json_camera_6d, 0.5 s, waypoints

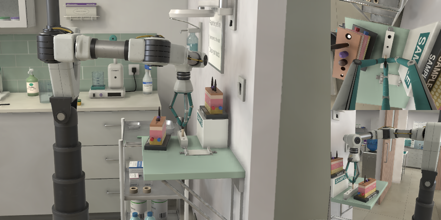R 80 62 1976, 0 97 23, 96 6 -27, 5, tips 0 -10 198, 7 4 199, -8 5 199. Base. Camera 611, 0 -97 -23
{"arm": {"position": [0.080, 0.062, 1.976], "rotation": [0.275, -0.224, 0.935, 0.962, 0.063, -0.267], "gripper": 0.005, "thumb": [0.000, -0.010, 0.198], "index": [0.007, 0.004, 0.199], "middle": [-0.008, 0.005, 0.199]}, "base": [0.000, 0.000, 0.000]}

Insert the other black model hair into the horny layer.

{"arm": {"position": [0.074, 0.020, 1.964], "rotation": [0.275, -0.224, 0.935, 0.962, 0.063, -0.267], "gripper": 0.000, "thumb": [0.000, -0.001, 0.195], "index": [-0.005, -0.002, 0.193], "middle": [0.004, -0.002, 0.193]}, "base": [0.000, 0.000, 0.000]}
